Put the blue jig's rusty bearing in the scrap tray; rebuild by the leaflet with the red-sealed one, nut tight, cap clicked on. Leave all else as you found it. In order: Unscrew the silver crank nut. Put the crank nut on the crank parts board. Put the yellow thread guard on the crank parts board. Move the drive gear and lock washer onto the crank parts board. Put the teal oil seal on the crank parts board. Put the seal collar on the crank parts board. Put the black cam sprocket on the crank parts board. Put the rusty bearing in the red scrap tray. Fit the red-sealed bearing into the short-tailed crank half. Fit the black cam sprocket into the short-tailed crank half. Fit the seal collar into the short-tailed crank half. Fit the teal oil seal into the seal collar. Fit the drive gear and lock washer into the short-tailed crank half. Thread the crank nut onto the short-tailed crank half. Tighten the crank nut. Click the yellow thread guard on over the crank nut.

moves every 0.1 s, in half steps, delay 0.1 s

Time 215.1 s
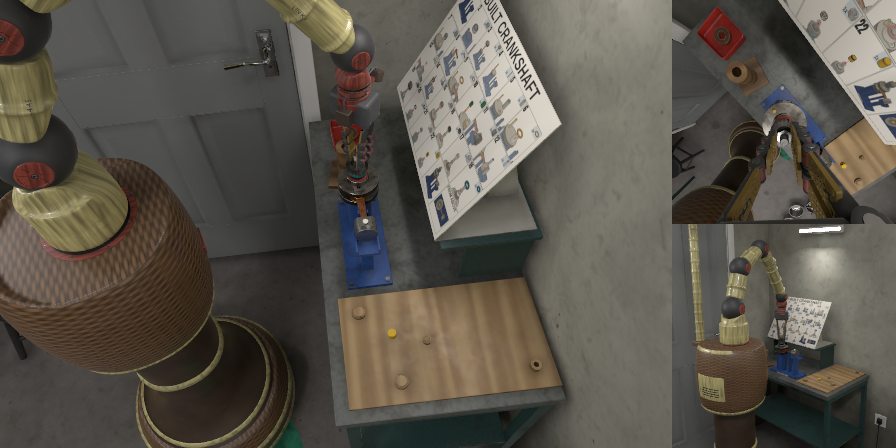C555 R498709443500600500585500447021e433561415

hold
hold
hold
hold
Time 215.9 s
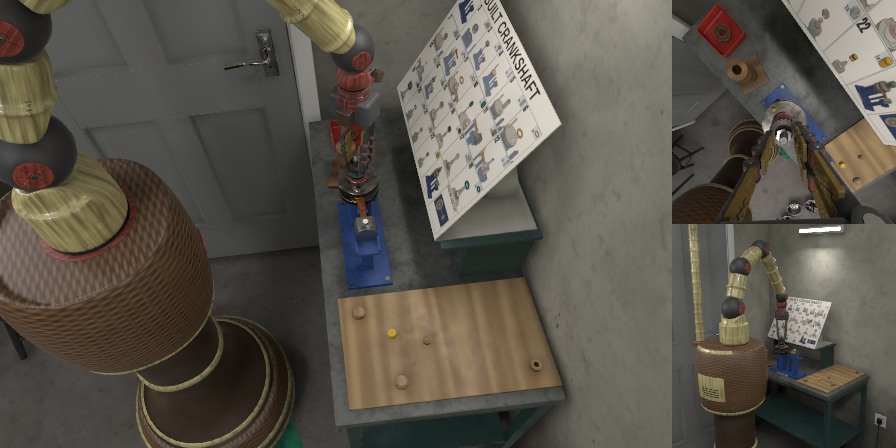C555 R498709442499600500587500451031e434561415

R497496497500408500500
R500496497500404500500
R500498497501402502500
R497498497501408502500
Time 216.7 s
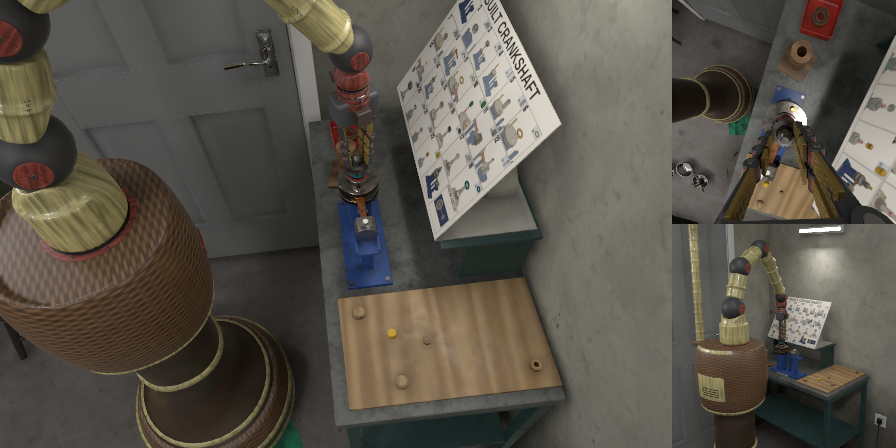C555 R498709442500600500588500547031e433561415

Re515504509
hold
R499496498500500500483
hold
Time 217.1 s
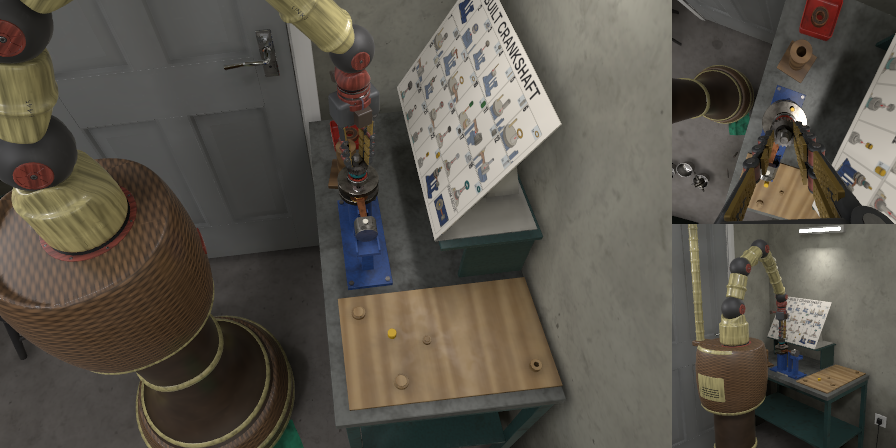C555 R498709442500600500588500547031e434561415

hold
hold
hold
hold
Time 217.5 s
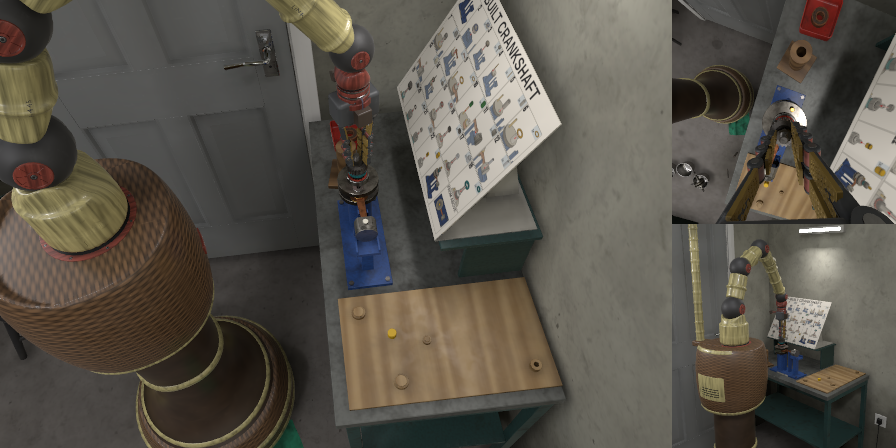C555 R498709442500600500588500547023e434561415

hold
R497498497
hold
hold
R497498497500512500500
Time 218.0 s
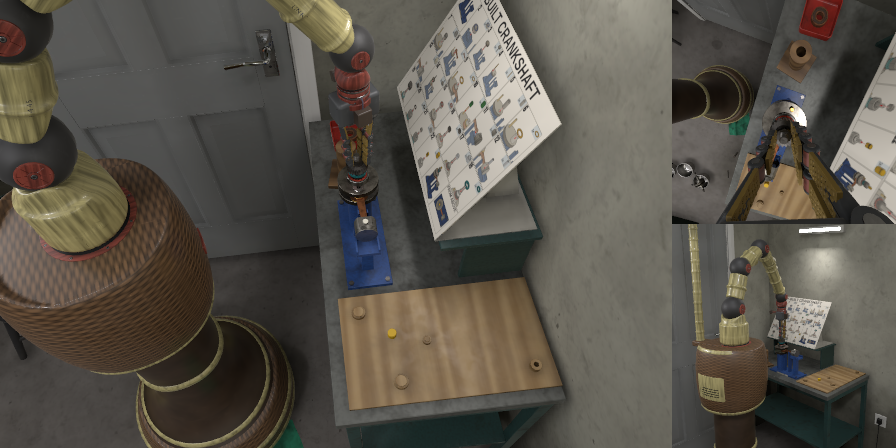C555 R498709442500600500588500547022e434561415

R497498497500534500500
R497498497500550500490
R499498496500556500500
R499498496498560501500
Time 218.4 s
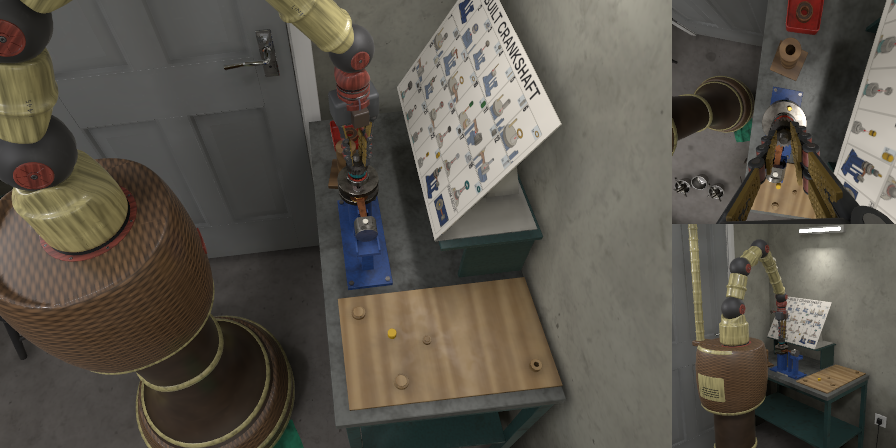C555 R498709442500600500596500528022e433561415

R497498497498562501500
R499498498500548500500
hold
R499496496500508500500
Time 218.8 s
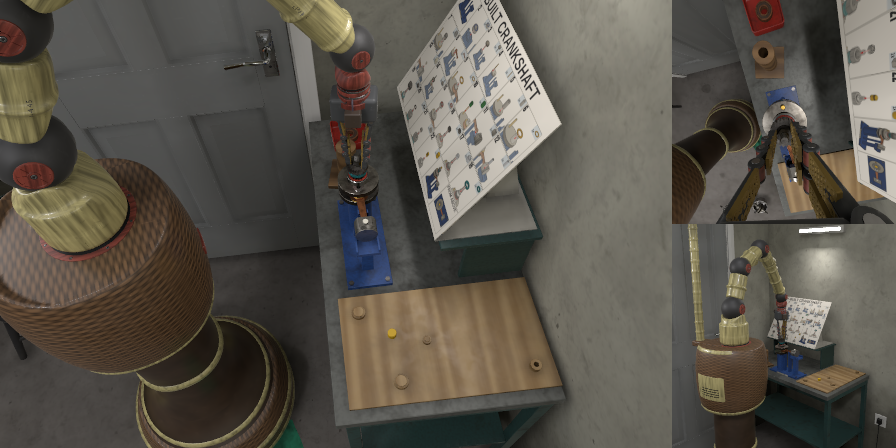C555 R498709443500600500599500488022e434561415

hold
hold
hold
R499496496500524500500
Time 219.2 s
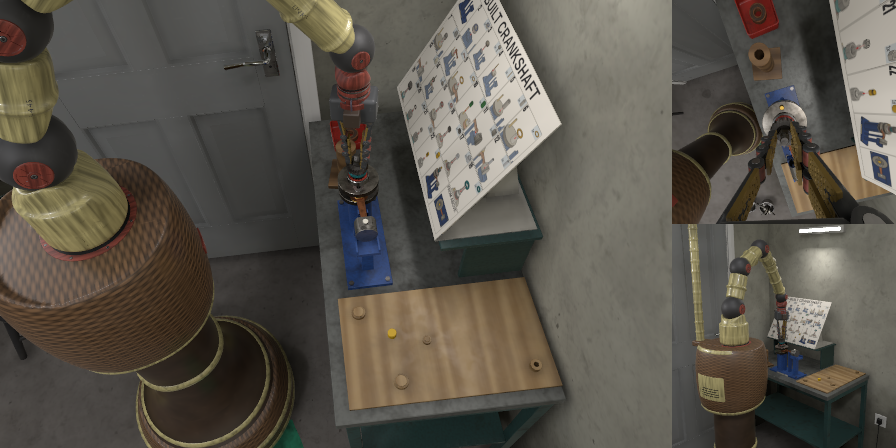C555 R498709443500600500599500486022e434561415

R499496496500546500500
R499496496500558500500
R498498494499560498500
R499498493497560500500
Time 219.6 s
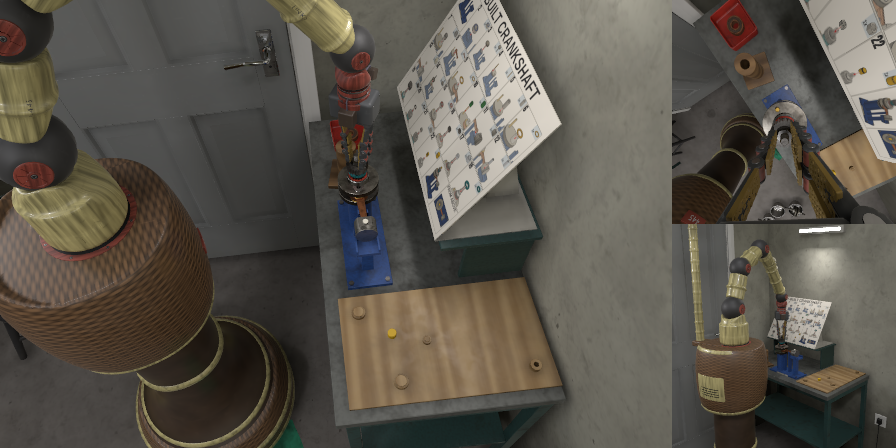C555 R498709443500600501590501457022e434561415

R498498494498556501500
R497496493498536501500
hold
hold
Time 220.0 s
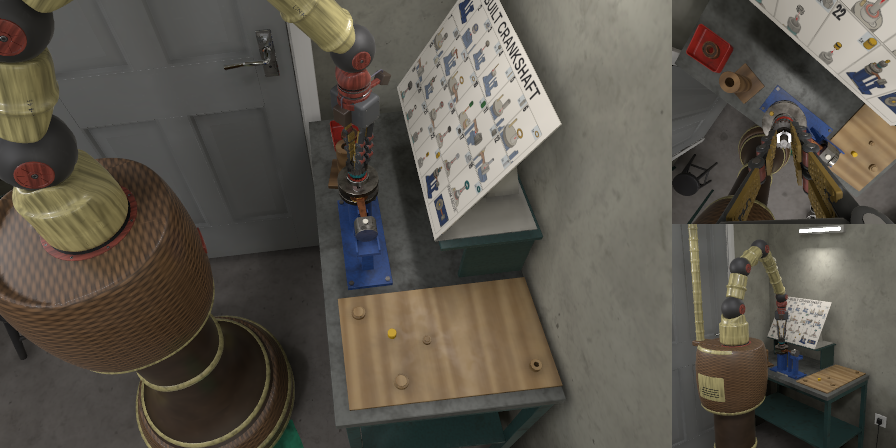C555 R498709443500600500573500432021e434561415

hold
R497498493500502500511
hold
R497498493498502501500
hold
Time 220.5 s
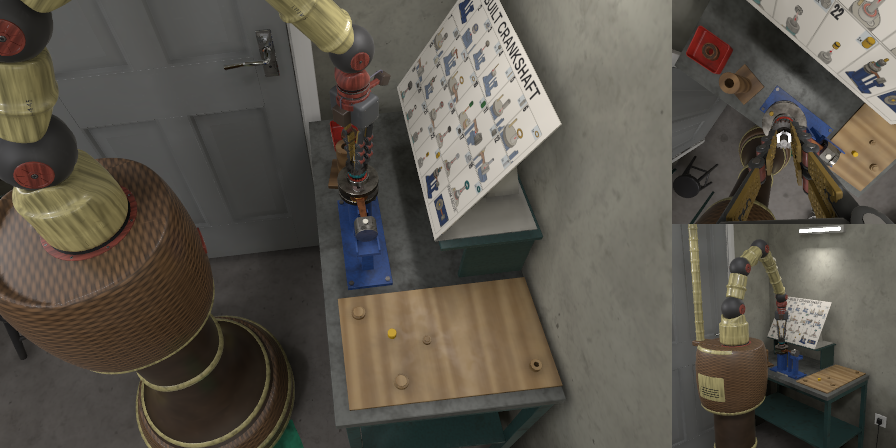C555 R498709443500600501572500431021e433561414

hold
hold
R500496500500478500500
R500496500500442500500
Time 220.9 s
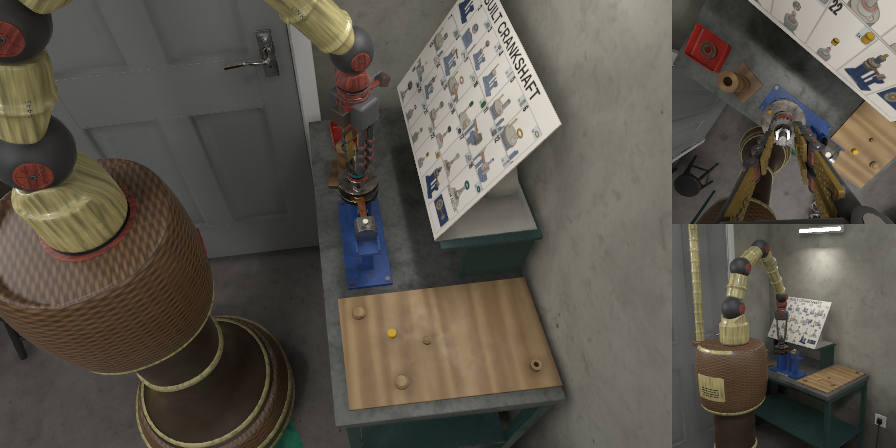C555 R498709442500600500572500431032e434561415

R499496498500414500500
R499496498501404502500
R497496497503404500500
R497498497503404500500
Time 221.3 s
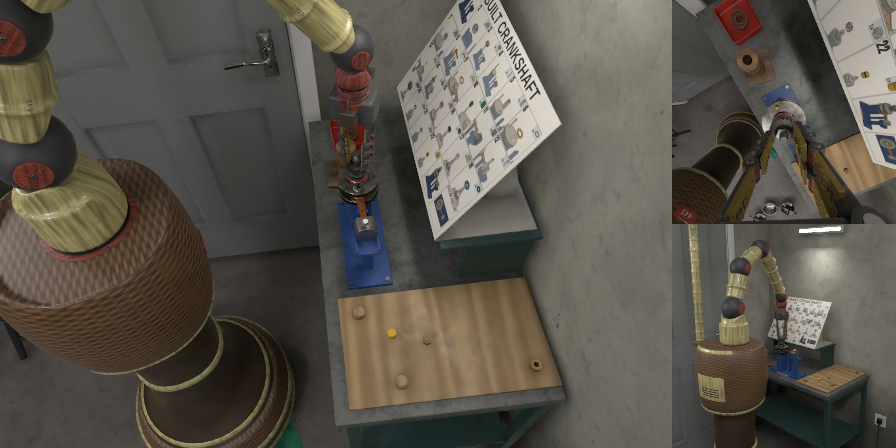C555 R498709442499600500599501485032e434561415

R497498497500424500500
R499496498500460500500
hold
hold
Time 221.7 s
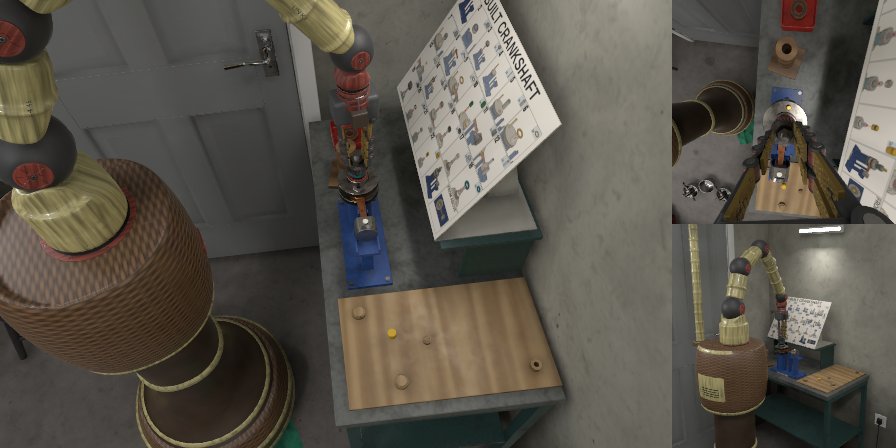C555 R498709442500600500596500528032e434561415

R499498496
hold
hold
R500498497
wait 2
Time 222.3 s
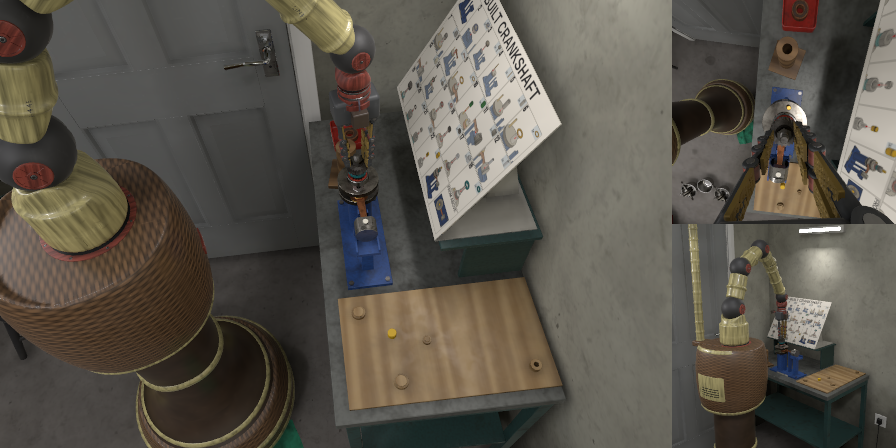C555 R498709442500600500596500528032e434561415

hold
R497496497500500500482
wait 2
R499498498
hold
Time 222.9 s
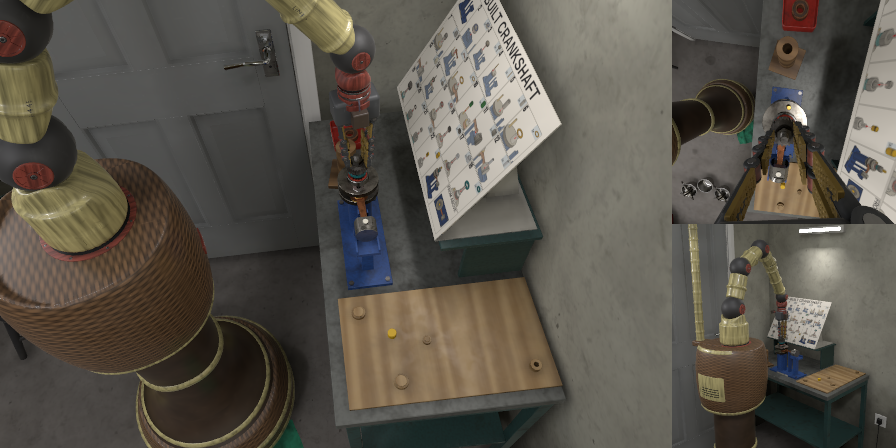C555 R498709442500600500596500528027e434561415

hold
hold
hold
hold
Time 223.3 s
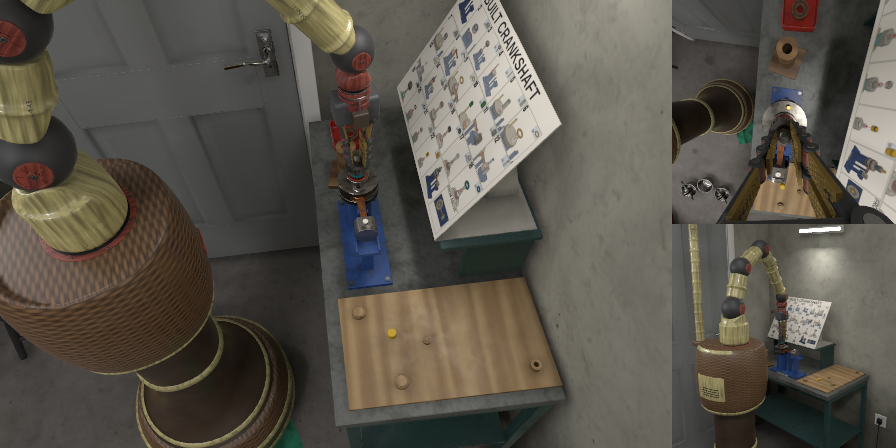C555 R498710442500600500596500528021e434561415

R497498497500500500490
R497498497500510500500
R497498497500526500500
R499498498500540500500
R499498498500544500500
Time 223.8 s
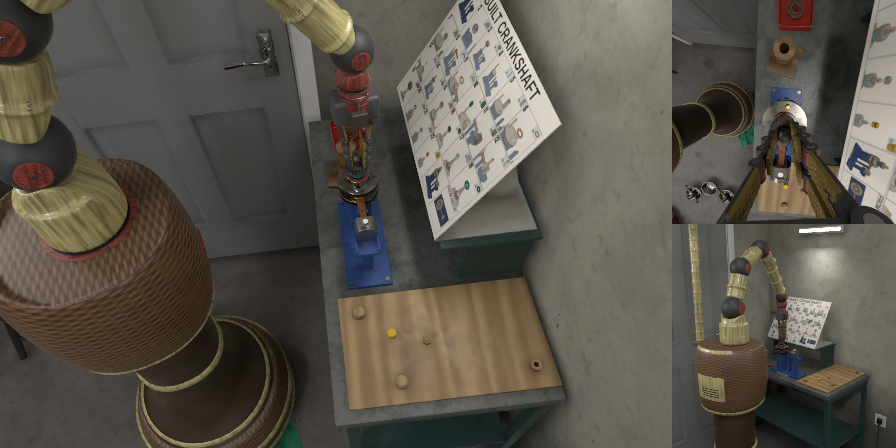C555 R498710442500600500598500520021e434561415

R499496498500536500500
R499496496500520500500
R499496496
hold
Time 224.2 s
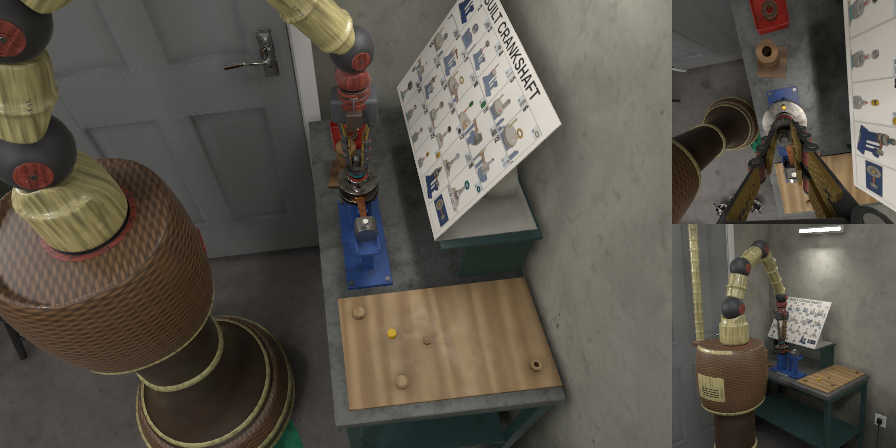C555 R498710442500600500600500498022e434561415

hold
R499496496500524500500
R499496496500548500500
R499496496499560498500
